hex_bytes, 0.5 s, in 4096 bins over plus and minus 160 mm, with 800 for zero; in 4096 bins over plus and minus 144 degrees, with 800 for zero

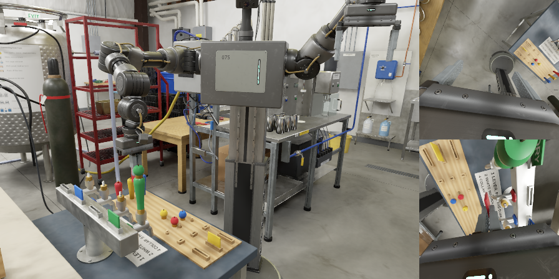R -238 358 902, 0 100 0, -69 0 -72, 4. L 392 -17 774, 0 100 0, -95 0 31, 110. Base. Camera 655, 0 26 97, 100 -1 0

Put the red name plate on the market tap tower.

693D87986800800800FFF8008047FF800800800000800800800
